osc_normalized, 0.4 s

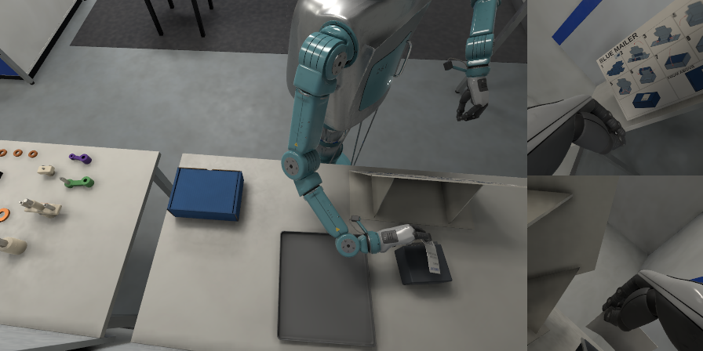R 515 -282 961, 61 64 -46, 31 33 89, 0, tips 16 40 124, 26 48 125, 4 52 125. L 384 170 982, 7 -16 -98, -87 48 -14, 0, tips 15 -41 124, 22 -51 125, 4 -49 125. Base. Camera 353 -728 1791, -34 29 -90, 71 70 -5

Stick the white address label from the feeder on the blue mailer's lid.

[-0.108, -0.067, 0.326, 0.000, 0.000, 0.000, 1.00, 0.000, 0.000, 0.000, 0.000, 0.000, 0.000, 0.000, 0.000, 0.000, 0.000, 0.000, 0.000, 0.000, 0.000, 0.000, 1.00, 0.000, 0.000, 0.000, 0.000, 0.000, 0.000, 0.000, 0.000, 0.000, 0.000, 0.000, 0.000]
